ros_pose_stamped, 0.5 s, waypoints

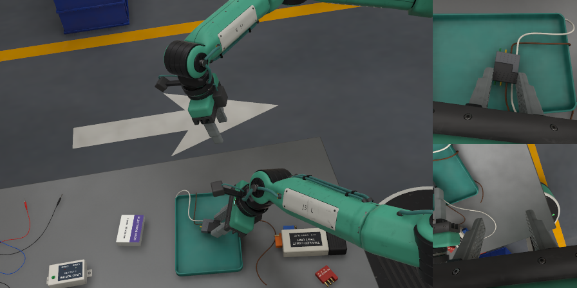R 699 -157 975, -24 11 -96, -39 -92 0, 56. L 754 6 832, 54 -23 -81, -40 -92 0, 32. Camera 846 628 1843, -11 -64 -76, -97 25 -7
right_pose: {position: {x: 0.6991, y: -0.1570, z: 0.9746}, orientation: {x: -0.971, y: 0.199, z: 0.130, w: 0.028}}
right_gripper: {position: 0.0560}
left_pose: {position: {x: 0.7539, y: 0.0065, z: 0.8319}, orientation: {x: 0.932, y: -0.194, z: 0.301, w: 0.062}}
left_gripper: {position: 0.0318}

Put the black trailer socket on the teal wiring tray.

right_pose: {position: {x: 0.6985, y: -0.1570, z: 0.9746}, orientation: {x: -0.971, y: 0.199, z: 0.131, w: 0.028}}
left_pose: {position: {x: 0.7539, y: 0.0070, z: 0.8223}, orientation: {x: 0.932, y: -0.194, z: 0.301, w: 0.062}}
left_gripper: {position: 0.0222}
